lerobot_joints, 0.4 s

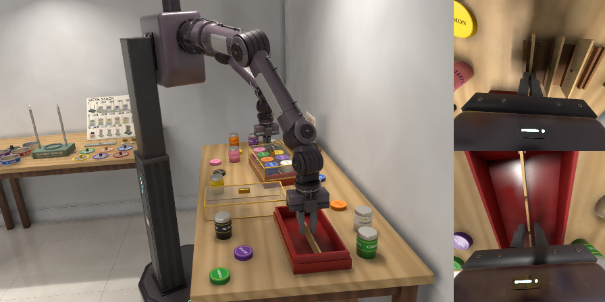R joints 55 86 -135 56 -11 30 20, 141 -727 39, 0 0 -100, 92 -39 0, 20. L joints 74 -9 -124 61 -55 0 58, 428 -66 38, 0 0 -100, 95 -31 0, 4. Torso joints 878. Base. Camera -436 -1450 613, 40 85 -33, 89 -45 -7
{"right_j1.pos": 54.9, "right_j2.pos": 85.5, "right_j3.pos": -135.3, "right_j4.pos": 56.3, "right_j5.pos": -11.2, "right_j6.pos": 30.3, "right_j7.pos": 20.3, "right_grip.pos": 18, "left_j1.pos": 73.7, "left_j2.pos": -9.5, "left_j3.pos": -124.0, "left_j4.pos": 61.4, "left_j5.pos": -55.1, "left_j6.pos": -0.3, "left_j7.pos": 57.8, "left_grip.pos": 3, "t1.pos": 878.5, "forward.pos": 0.0, "left.pos": 0.0, "turn_left.pos": 0.0}

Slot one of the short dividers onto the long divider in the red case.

{"right_j1.pos": 60.5, "right_j2.pos": 90.1, "right_j3.pos": -133.2, "right_j4.pos": 59.7, "right_j5.pos": -19.7, "right_j6.pos": 28.4, "right_j7.pos": 13.0, "right_grip.pos": 18, "left_j1.pos": 74.7, "left_j2.pos": -6.8, "left_j3.pos": -120.0, "left_j4.pos": 65.2, "left_j5.pos": -58.2, "left_j6.pos": -2.8, "left_j7.pos": 57.4, "left_grip.pos": 0, "t1.pos": 878.9, "forward.pos": 0.1, "left.pos": 0.0, "turn_left.pos": 0.0}
